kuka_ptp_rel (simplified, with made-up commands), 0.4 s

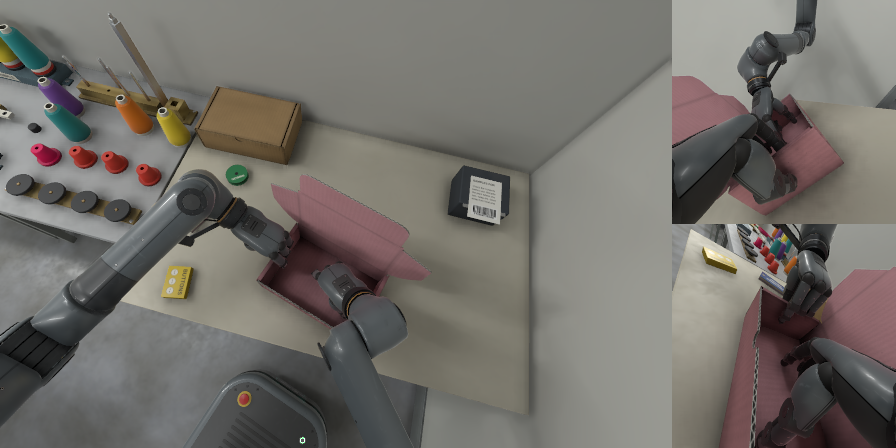R joints 30 29 -49 102 44 -59 -6, 525 21 16, 3 2 -100, 46 89 3, 65, tips 17 -11 122, 28 98 125, 6 44 75, -13 40 67. L joints 16 30 -9 97 85 -83 -67, 523 150 48, 5 -32 -95, -3 95 -32, 7, tips 16 -26 123, 24 -53 123, 6 -45 59, -14 -43 57. Torso joints 608. Base. Camera 410 -21 695, 35 16 -92, 51 -86 5

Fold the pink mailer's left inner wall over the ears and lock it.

R: PTP_REL {A1 0.02, A2 0.01, A3 0.02, A4 -0.03, A5 0.06, A6 0.01, A7 -0.03}
R: GRIP(50.3)
R: SET_index({index_x -1.0, index_y -1.0, index_z 0.0})
L: PTP_REL {A1 -0.03, A2 0.05, A3 -0.23, A4 0.04, A5 -0.38, A6 0.16, A7 0.25}
L: GRIP(27.5)
L: SET_thumb({thumb_x 0.6, thumb_y 16.9, thumb_z 0.4})
L: SET_index({index_x 2.3, index_y -20.4, index_z 2.1})
L: SET_middle({middle_x 0.0, middle_y 1.6, middle_z 8.7})
L: SET_ring({ring_x -0.1, ring_y 3.0, ring_z 6.2})
